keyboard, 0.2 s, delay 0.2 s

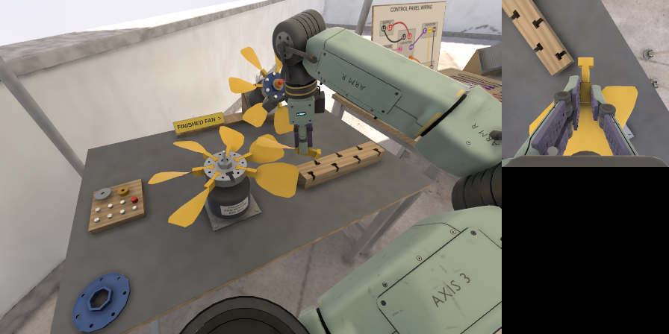R 136 319 421, 22 97 5, -18 9 -98, 13. Base. Camera 559, 0 69 73, 100 0 0

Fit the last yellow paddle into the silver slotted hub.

> a26 r6 s10 q20 j1 x6
